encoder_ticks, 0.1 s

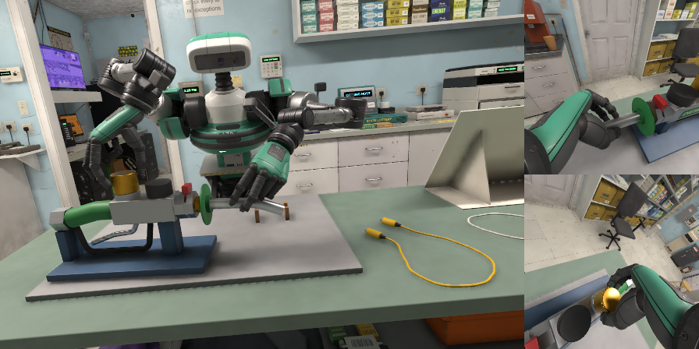R joints 129 14 -119 61 89 -92 98, 666 -162 199, -4 2 -100, 50 -86 -3, 48, tips 11 13 125, 24 76 125, 6 77 126, -10 43 56, -22 42 51. L joints 93 42 -79 85 79 -40 52, 676 61 133, 3 -60 -80, -100 5 -7, 14, tips 16 -31 124, 24 -60 125, 1 -60 124, -10 -43 56, -22 -42 51. Torso joints 177. Base. Camera 1233 111 329, -97 0 -26, 2 100 -9
3517,2208,694,2738,3057,1000,3167,48,11,13,125,24,76,125,6,77,126,-10,43,56,-22,42,51,3103,2522,1146,3013,2949,1590,2640,14,16,-31,124,24,-60,125,1,-60,124,-10,-43,56,-22,-42,51,177,0,0,2048

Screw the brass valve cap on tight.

3550,2328,708,2898,3020,1167,2943,53,14,12,125,24,80,125,6,80,126,-10,40,60,-21,40,56,3104,2520,1145,3010,2947,1589,2643,0,22,-65,109,22,-47,120,5,-44,117,-11,-43,56,-21,-41,51,177,0,0,2048
